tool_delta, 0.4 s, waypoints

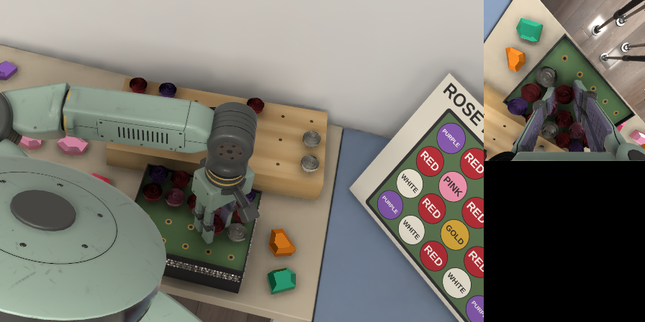R 109 1159 737, 0 100 0, -83 0 -56, 31. Base. Camera 1261, 11 79 60, 99 -13 0

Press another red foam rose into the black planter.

R500500508500500500492 B500500500
